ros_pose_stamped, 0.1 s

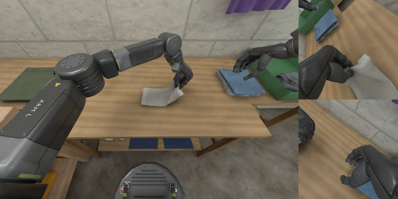R 502 -388 962, -14 24 -96, 98 20 -9, 40, tips 15 19 124, 21 74 125, 4 75 125, -13 75 122, -28 77 109. L 527 -152 859, -1 13 -99, -3 99 13, 1, tips 15 -35 125, 22 -53 126, 2 -49 126, -13 -47 122, -28 -49 109. Base. Head 0 46. Camera 144 -3 1270, 59 0 -81, 0 -100 0
right_pose: {position: {x: 0.5017, y: -0.3877, z: 0.9619}, orientation: {x: -0.630, y: -0.764, z: -0.047, w: 0.130}}
right_gripper: {position: 0.0399}
right_thumb: {thumb_x: 0.0151, thumb_y: 0.0195, thumb_z: 0.1241}
right_index: {index_x: 0.0207, index_y: 0.0741, index_z: 0.1254}
right_middle: {middle_x: 0.0039, middle_y: 0.0747, middle_z: 0.1252}
right_ring: {ring_x: -0.0129, ring_y: 0.0753, ring_z: 0.1217}
right_little: {little_x: -0.0276, little_y: 0.0767, little_z: 0.1091}
left_pose: {position: {x: 0.5269, y: -0.1517, z: 0.8593}, orientation: {x: 0.015, y: -0.998, z: -0.064, w: 0.002}}
left_gripper: {position: 0.0012}
left_thumb: {thumb_x: 0.0146, thumb_y: -0.0347, thumb_z: 0.1250}
left_index: {index_x: 0.0219, index_y: -0.0526, index_z: 0.1263}
left_middle: {middle_x: 0.0017, middle_y: -0.0493, middle_z: 0.1256}
left_ring: {ring_x: -0.0127, ring_y: -0.0472, ring_z: 0.1220}
left_little: {little_x: -0.0276, little_y: -0.0492, little_z: 0.1087}
base: {forward: 0.0000, left: 0.0000, turn_left: 0.000}
head: {pan: 0.001, tilt: 0.799}

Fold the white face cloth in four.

right_pose: {position: {x: 0.5016, y: -0.3875, z: 0.9619}, orientation: {x: -0.630, y: -0.764, z: -0.047, w: 0.130}}
right_gripper: {position: 0.0401}
right_thumb: {thumb_x: 0.0152, thumb_y: 0.0193, thumb_z: 0.1242}
right_index: {index_x: 0.0207, index_y: 0.0742, index_z: 0.1254}
right_middle: {middle_x: 0.0039, middle_y: 0.0747, middle_z: 0.1251}
right_ring: {ring_x: -0.0129, ring_y: 0.0754, ring_z: 0.1216}
right_little: {little_x: -0.0275, little_y: 0.0774, little_z: 0.1090}
left_pose: {position: {x: 0.5263, y: -0.1423, z: 0.8719}, orientation: {x: 0.015, y: -0.999, z: -0.039, w: 0.003}}
left_gripper: {position: 0.0000}
left_thumb: {thumb_x: 0.0185, thumb_y: -0.0675, thumb_z: 0.1104}
left_index: {index_x: 0.0190, index_y: -0.0325, index_z: 0.1175}
left_middle: {middle_x: 0.0044, middle_y: -0.0403, middle_z: 0.1207}
left_ring: {ring_x: -0.0126, ring_y: -0.0469, ring_z: 0.1219}
left_little: {little_x: -0.0278, little_y: -0.0497, little_z: 0.1092}
base: {forward: -0.0002, left: -0.0001, turn_left: 0.000}
head: {pan: -0.002, tilt: 0.798}
